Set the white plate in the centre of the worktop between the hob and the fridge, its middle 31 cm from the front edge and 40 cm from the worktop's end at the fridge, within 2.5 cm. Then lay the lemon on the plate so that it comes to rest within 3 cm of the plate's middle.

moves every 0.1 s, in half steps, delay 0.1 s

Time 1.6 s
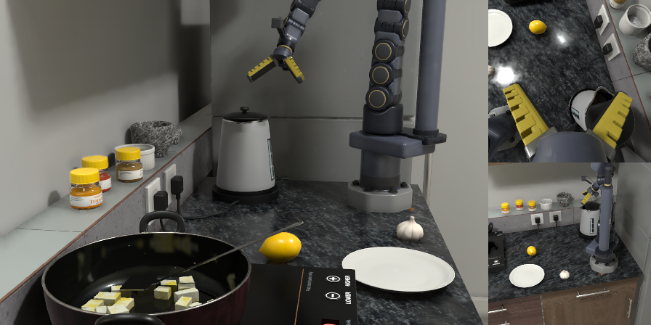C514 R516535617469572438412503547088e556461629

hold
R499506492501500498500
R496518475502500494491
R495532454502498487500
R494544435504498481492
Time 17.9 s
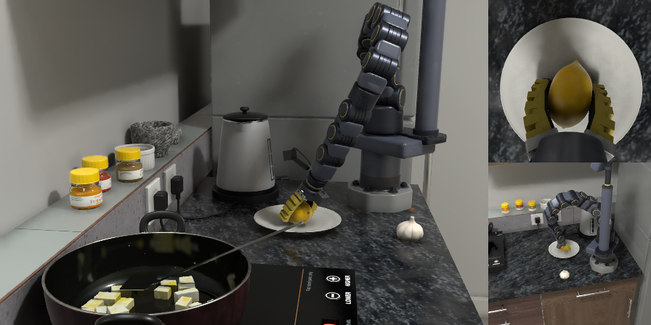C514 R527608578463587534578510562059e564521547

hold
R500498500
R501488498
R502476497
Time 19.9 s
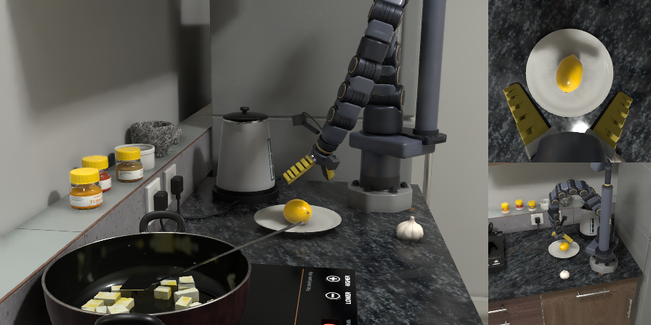C514 R531587574463586534578510562088e567497553

done
